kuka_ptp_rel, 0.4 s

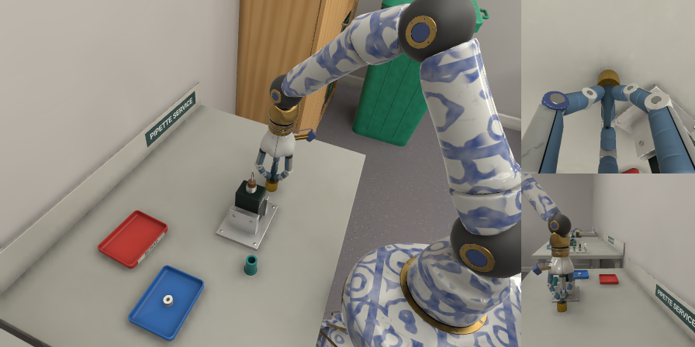R joints 29 35 4 103 -3 42 -123, 480 -207 816, 0 0 -100, -17 99 0, 10, tips 0 -14 146, 11 7 145, -11 7 145. Torso joints 468. Base. Camera 319 432 1433, 21 -69 -69, -93 -37 9

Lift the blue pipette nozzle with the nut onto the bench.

PTP_REL {A1 0.02, A2 0.25, A3 0.04, A4 0.00, A5 -0.07, A6 -0.25, A7 0.07}
GRIP(0.0)
SET_thumb({thumb_x 0.0, thumb_y 1.2, thumb_z -0.3})
SET_index({index_x -2.1, index_y -1.2, index_z -1.1})
SET_middle({middle_x 1.5, middle_y -1.5, middle_z -1.1})
